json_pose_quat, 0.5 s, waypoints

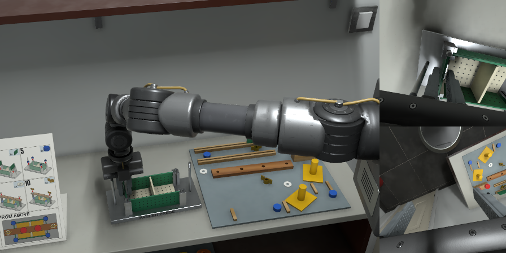R 382 -61 450, 0 0 -100, 0 100 0, 110. L 347 739 63, 0 0 -100, 25 -97 0, 14. Base. Camera -712 527 1066, 81 2 -59, 1 -100 -1
{"right": {"position": [0.382, -0.061, 0.450], "rotation": [0.001, 0.000, -1.000, 0.000], "gripper": 0.110}, "left": {"position": [0.347, 0.739, 0.063], "rotation": [0.000, -0.992, -0.127, -0.001], "gripper": 0.014}, "base": [0.000, 0.000, 0.000]}

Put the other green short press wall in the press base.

{"right": {"position": [0.381, -0.062, 0.450]}, "left": {"position": [0.349, 0.734, 0.125], "rotation": [0.000, -0.991, -0.136, -0.003]}}
